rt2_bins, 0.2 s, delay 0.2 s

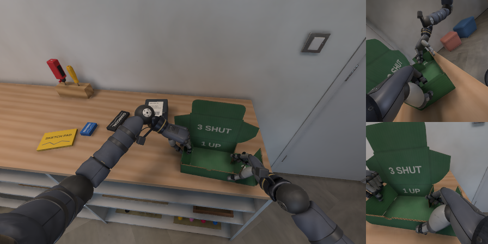R 481 -113 56, 18 66 -73, 98 -18 8, 75, tips 15 4 126, 24 95 127, 3 93 125, -13 94 121, -28 95 107. L 516 80 60, -1 -27 -96, 6 96 -27, 2, tips 16 -35 122, 16 -60 124, 6 -44 64, -10 -43 56, -22 -42 51. Base. Camera 129 15 622, 70 13 -71, 18 -98 0

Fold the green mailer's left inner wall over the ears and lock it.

0 128 128 128 128 128 128 46 128 125 127 128 129 128 128 128 128 128 127 128 128 127 128 128 129 123 127 128 128 255 128 128 128 128 128 128 128 128 128 128 128 128 128 128 128 128 128 128
